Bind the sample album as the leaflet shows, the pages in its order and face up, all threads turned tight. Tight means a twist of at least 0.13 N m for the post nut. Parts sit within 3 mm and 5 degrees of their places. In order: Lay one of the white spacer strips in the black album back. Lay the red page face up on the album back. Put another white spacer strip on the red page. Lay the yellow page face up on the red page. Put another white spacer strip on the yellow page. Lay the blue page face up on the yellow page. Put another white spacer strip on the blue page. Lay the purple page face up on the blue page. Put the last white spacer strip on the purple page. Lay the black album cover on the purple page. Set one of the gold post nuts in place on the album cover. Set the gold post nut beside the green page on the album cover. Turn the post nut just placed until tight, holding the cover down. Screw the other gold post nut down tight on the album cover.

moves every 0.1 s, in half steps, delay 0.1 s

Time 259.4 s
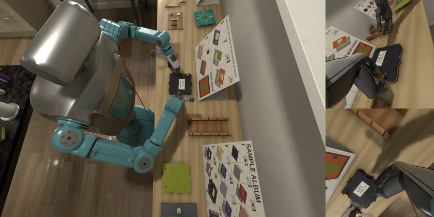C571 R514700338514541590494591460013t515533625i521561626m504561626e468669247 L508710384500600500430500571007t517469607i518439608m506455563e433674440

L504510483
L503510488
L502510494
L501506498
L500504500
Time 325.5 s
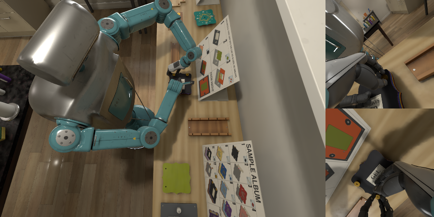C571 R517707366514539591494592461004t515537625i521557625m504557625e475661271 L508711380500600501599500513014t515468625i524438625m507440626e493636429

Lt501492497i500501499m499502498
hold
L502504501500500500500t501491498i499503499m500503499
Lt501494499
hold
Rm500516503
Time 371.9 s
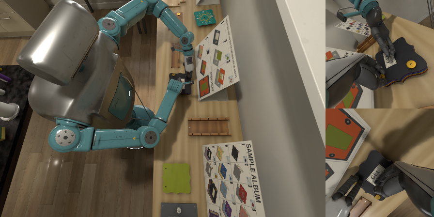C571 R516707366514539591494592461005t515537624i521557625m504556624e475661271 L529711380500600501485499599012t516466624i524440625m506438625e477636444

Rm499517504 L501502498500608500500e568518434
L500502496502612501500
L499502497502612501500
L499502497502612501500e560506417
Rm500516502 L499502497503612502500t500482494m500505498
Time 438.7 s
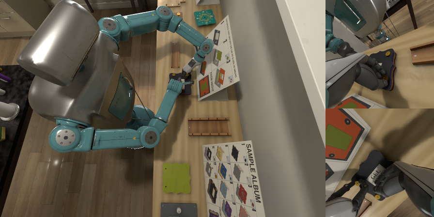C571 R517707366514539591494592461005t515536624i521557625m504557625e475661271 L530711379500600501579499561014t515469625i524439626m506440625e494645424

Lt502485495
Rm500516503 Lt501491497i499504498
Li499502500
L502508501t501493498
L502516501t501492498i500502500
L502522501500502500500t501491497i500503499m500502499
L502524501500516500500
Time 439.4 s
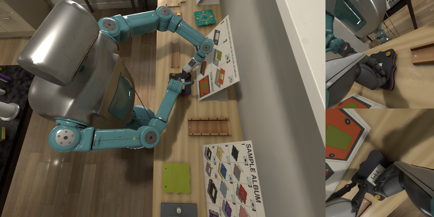C571 R516707366514539591494592461005t515536624i521557625m504557625e475661271 L530711379500600500579499561002t515462623i523444624m505444623e494645424

L501524503499534502500t501489496m500503499
L499524502501550503500t501488496i499504499
L499524502502560501500i499505499m500503499
L499524502502566501500t500487495
L499526502502568501500t499488496i499504499m500501500e518500461
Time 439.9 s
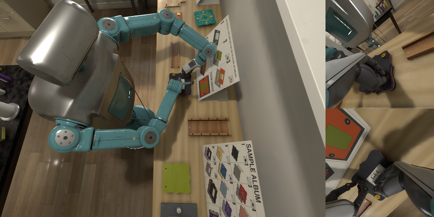C571 R516707366514539591494592461005t515536624i521557625m504557625e475661271 L530711378500600500595500533001t518461623i523443624m505447622e498645418

L500526504500568500500t498489496i500504499m500499500
L500526504500566500500t497490496i500504499
Rm499515503 L500526504502558501500t497491497i500504499m501498501
L501526506502546501500t497492497i500503499
L502526504500526500500
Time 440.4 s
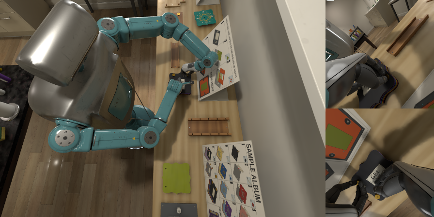C571 R516707366514539591494592461005t515536624i521557625m504557625e475661271 L529711378500600500597500476001t520461623i523443624m506447622e502644410

hold
hold
L503516507499496502500t497490496i500504499m499501499
L503506507499490502500
L504504505499484502500t497495498i500502500m500498500
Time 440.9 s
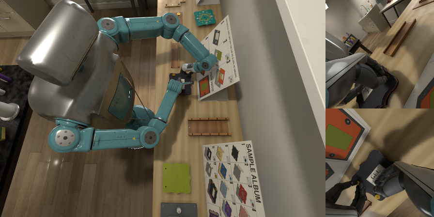C571 R516707366514539591494592461005t515536624i521557625m504557626e475661271 L529711378501600501594500466001t520461622i523443623m506447623e502644410

Rm500514502 L502506504500480500500t498504501i500497501m501493502
L501506503500470500500t498510502i501493502m501489503
L502508501500458500500t499511503i501492502
L503506502498444499500t499511502m500494502e490500522
L505506503498432499500t499511502i500498500
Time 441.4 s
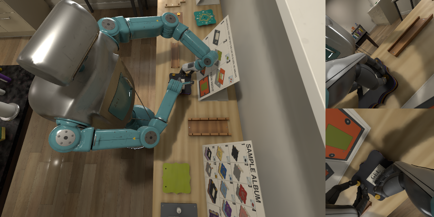C571 R516707366514539591494592461005t515536624i521557625m504557625e475661271 L529710378500600501599500490011t516464623i524437625m507438625e501645412

L505504503499424502500t500507501
L503504502499424502500t500501500
L503502502500436500500t500497500
Rm500515503 L503502502500452500500
L503504502497472501500
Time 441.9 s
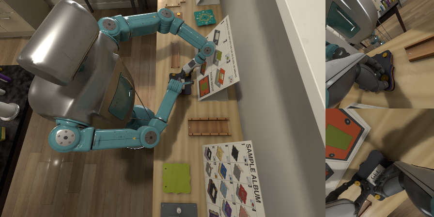C571 R516707366514539591494592461005t515536624i521557625m504557625e475661271 L530711379500600501586499551023t515473625i524435625m506436626e495645422

Lt500496500i500503500m500503500
Lt500493500i500505500m500506500
Lt500496500i500505500
Lt500497499i500501500m500501500
Lt501493497i500501499m500501498
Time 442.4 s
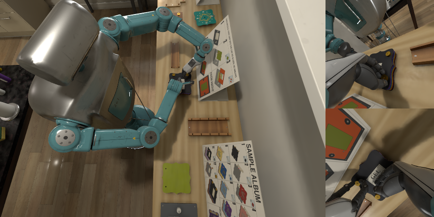C571 R516707366514539591494592461005t515536624i521557625m504557625e475661271 L530711379500600500579500561014t515469625i524439626m506440626e494646424

Lt501488496i499503498m500502497
Lt502485495i499505498m500505497
Lt502489497i499504499m500503499
L500506500t501495499i500501500m500500501
L502516501t501499500
L502522501502502501500t501498500
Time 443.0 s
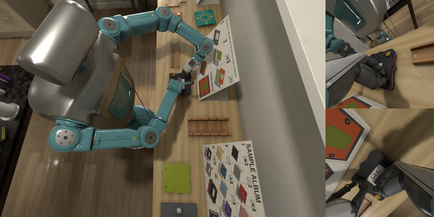C571 R516707366514539591494592461005t515536624i521557625m504557625e475661271 L530711379501600500579500561005t515462623i523441624m506442624e494646424

L500524500502516501500t501497500i500501500m500501500e510502485
Rm499515502 L499524502502534501500t501496499m500501499
L499524502501550503500i499503499m500502499
L497524501501562503500t500498500
L497524501501566503500t499500500i500502499m500501500
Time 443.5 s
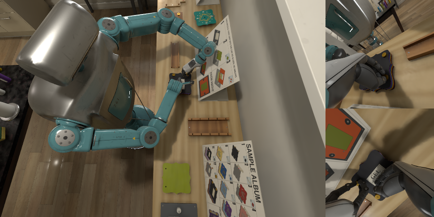C571 R516707366514539591494592461005t515536624i521557625m504556625e475661271 L530711379501600500592499538004t517460622i523440625m506442624e497645420

Rm499516503 L497524501501568503500t498498500
L499524502501568503500t497497500i500502500
Rm499517503 L497524501501566503500t497496499i500503499m500501499e515500469
L497524501501558503500t496495499m500502499e511498476
Rm500517504 L499524502501546503500
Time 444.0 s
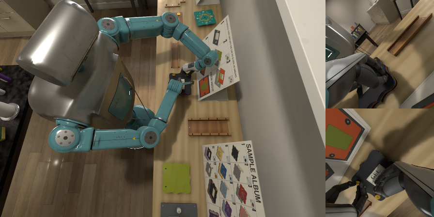C571 R516707366514539591494592461005t515536624i521557625m504556625e475661271 L530711378501600500598499480004t522460622i524440624m506443624e501644412

L498524503501526503500t494494498i499504499m500502499
Lt494493498i499505499m500503499
hold
R502528497 Lt495491497i499505499
Lt495490497i499506499m500503499
L501520503499498502500t495489496m500504498
L501510503499494502500t495488496
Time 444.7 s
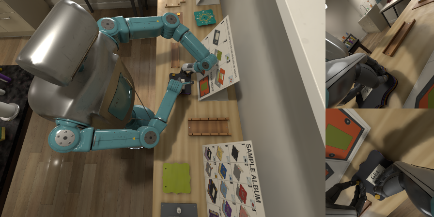C571 R516707366514539591494592461005t515536624i521557625m504557626e475661271 L530711378501600501594499466002t522460623i523442624m506444624e502643410

Rm499515502 L501504503498488503500t495489496m500503498
L501504503499484502500t495498499i500500499m500498500
L501506503499476502500t496507501i500495500m500493501
R500526496 L501506503499464502500t497511502i500493501m501491502
L502506501499450502500t497512502
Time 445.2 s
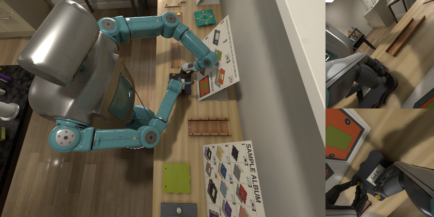C571 R517707366514540591494592461005t515536624i521557625m504557625e475661271 L530711378500600500598500481006t517462623i523440624m506441624e502644411

L503506502500436500500t498512502
L505506503500426500500t498510501m500499500
L505504503500424500500t499504500e478500543
L503502502499430502500t500499500
Rm500516503 L503502502499442502500t501497500
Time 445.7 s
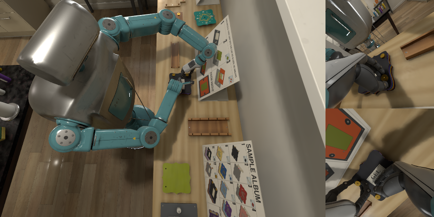C571 R517707366514539591494592461005t515536624i521557625m504557625e475661271 L530711379501600501591499541023t514474624i523436625m507436625e498645419

L503502502498462499500t501497500
L502504501498484499500
Lt500495500i500505500m500505500
Lt500495500
Lt500498500i500505500m500505500
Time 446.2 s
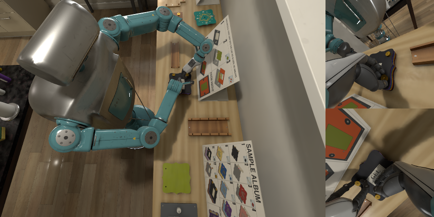C571 R516707366514539591494592461005t515536624i521557625m504557625e475661271 L530711379501600500579499561017t515470625i524438625m507438625e494645425

Lt501495498i500501499m500501499
Lt502485495i499505497m499504497
Lt503477491i498509496m499508495
Lt502481493i499508497m499506497
Lt501492497i499504499m500503499
Lt501491497
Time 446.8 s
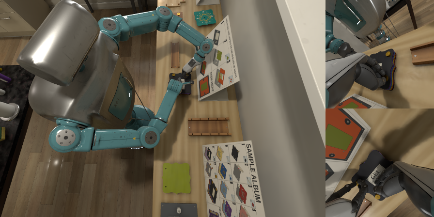C571 R516707366514539591494592461005t515536624i521557625m504557625e475661271 L530711379501600500580500560003t515462622i523444623m506443623e494645425

Lt501490497i499503500m500504499
L502512501t502489496i500503499
L502520501t502488496i500504499m500504498
Rm500515502 L502524501502508501500t502487495m500505498
L502524501502524501500t502486494i499505498m500505497
L502524501502542501500t502485494
L501524503500556500500t501486494
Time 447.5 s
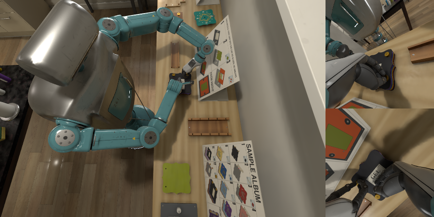C571 R516707366514539591494592461005t515536624i521557625m504556625e475661271 L530711379501600500586499551003t517462622i523444623m506444623e495645423

L501524503500564500500i499505499m500504498e524500458
R502526497m499517503 L501524503502566501500
L500524504502568501500t498485494
L500526504502568501500
Rm499517504 L500526507500562500500
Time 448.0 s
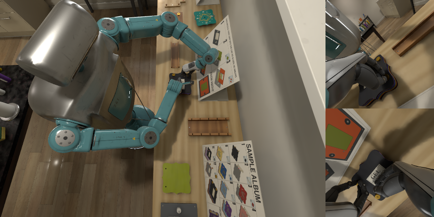C571 R516707366514539591494592462005t515536624i521557625m504556625e475661271 L530711378500600500600500497001t519461622i522442624m506448621e501644413

L502526508500552500500t498487495
R502528497 L504526509500536500500
hold
hold
L506526509501502498500t500489496i500505499m500499501
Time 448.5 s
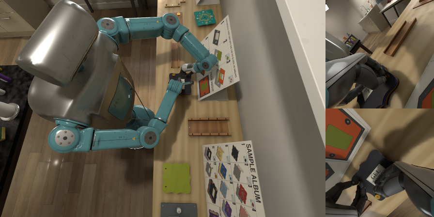C571 R516707366514539591494592462005t515536624i521557625m504558626e475661271 L529711378500600500594500466000t517460622i522443623m506448621e502644410

hold
Rm499515502 Lt500490496
hold
L506520509t500491496i500504499
L506514509t500491497m500499500
L506502509t500496499i501501500m500496501e501484506
L505488508t499506501i501495501m500490502e505472508
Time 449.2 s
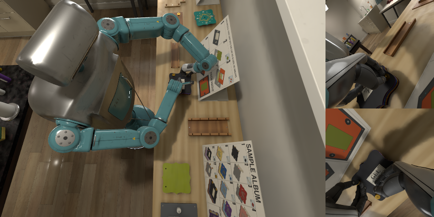C571 R516707366514539591494592461005t515536624i521557625m504557625e475661271 L529711378500600500594500465000t516460622i522443623m506447622e502644410

L499474509500494500500t500513502i501490502m500487503e500474514
L492468509500484500500t499515503e494480525
R499524497m500516502 L485468516499468502500
R499516497e500504486 L476468523497454501500
R499502494m500516503e506492480 L469468530500442500500t500501500
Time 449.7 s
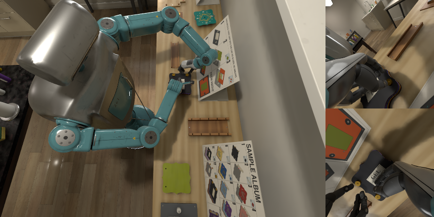C571 R517707366514539591494592461005t515536624i521557625m504557625e475661271 L527704380500600501597500477024t515473624i524433626m506433625e501638415

R499488487t500497500i500503500m500518502e507490474 L465468532500436500500
R494476472t500492500i500509500m500520500e506490461 L462468533499434502500
R489466462t500491500i500509500m501515498e507482448 L460466534499434502500
R482464450503498499500m500498499e506480435 L460466534499434502500
R478466438500496500500m500489499e500486429 L461468532499434502500
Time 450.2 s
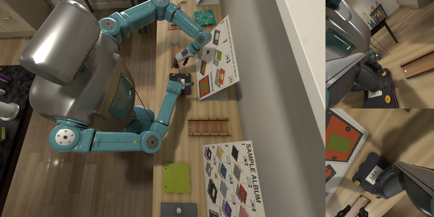C571 R515702361515538591494592462026t515531624i521563625m504580626e478657263 L518695388501600501594499533025t515473624i524433626m506433625e489634435

R475470432m500487500e494490427 L461468532499434502500
R476470433m500492500 L462466533500434500500
R477472436499498502500m500496500 L461466535500434500500
R480474442 L460466534499434502500
R485480457 L460470534499434502500
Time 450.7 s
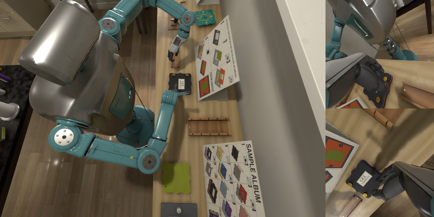C571 R509693344513538591495592462024t515527624i521566625m504567626e476653244 L508686397501600501558499581025t515473624i524433626m506433625e466627452

R489488472500498500500 L461476532498436499500
R494496487 L462484533498436499500
L462490533499434502500e390474513
L463496531499436502500
L466500528500444500500
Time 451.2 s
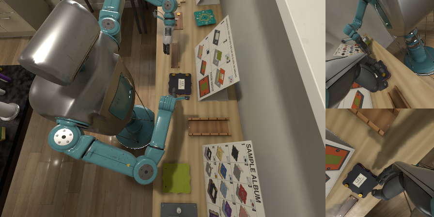C571 R507690337512539591495592462024t515527624i521566625m504566626e474652238 L497680406500600501501499600025t515473624i524433626m506433625e438619459

L473502523500458500500
L483502515500472500500
L493502507500486500500
hold
hold
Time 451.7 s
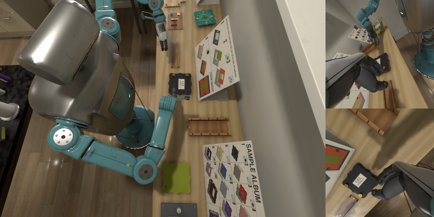C571 R507690337512539591495592462024t515527624i521566625m504566626e474651238 L491680411500600501467500594025t515473624i524433626m506433625e421615457

hold
hold
R500500500
hold
L498498499
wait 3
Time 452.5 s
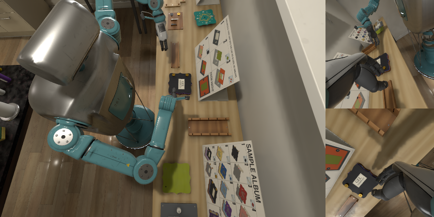C571 R507690337512539591495592462024t515527624i521566625m504566626e474651238 L491679411500600501467500594025t515473624i524433626m506433625e421615457

hold
hold
hold
hold
hold
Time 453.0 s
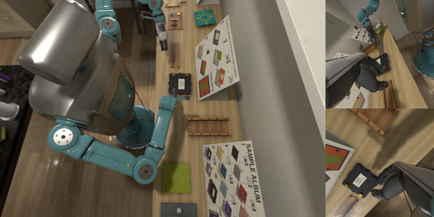C571 R507690337512539591495592462024t515527624i521566625m504566626e474651238 L491679411500600501467500594025t515473624i524433626m506433625e421615457

hold
hold
hold
hold
hold
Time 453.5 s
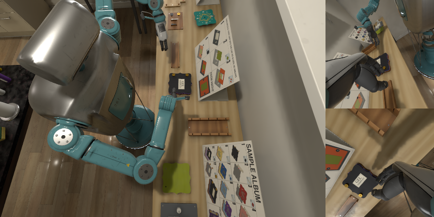C571 R507690337512539591495592462024t515527624i521566625m504566626e474651238 L491679411500600501467500594025t515473624i524433626m506433625e421615457

done
